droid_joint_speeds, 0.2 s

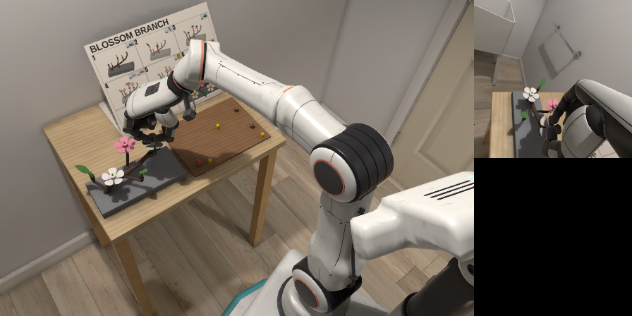R joints 16 2 103 18 62 -81, 605 -37 176, 1 1 -100, 85 53 1, 0, tips 24 50 155, 26 78 157, 10 63 95, -14 59 85, -30 57 77. Torso joints 346. Base. Camera 44 412 997, 34 -52 -79, -80 -59 4

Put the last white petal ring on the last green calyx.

[0.00, 0.02, 0.04, 0.04, -0.06, -0.02, 1.00, 0.000, 0.000, 0.000, 0.000, 0.000, 0.000, 0.000, 0.000, 0.000, 0.000, 0.000, 0.000, 0.000, 0.000, 0.000, 0.000, 0.000, 0.000, 0.00]
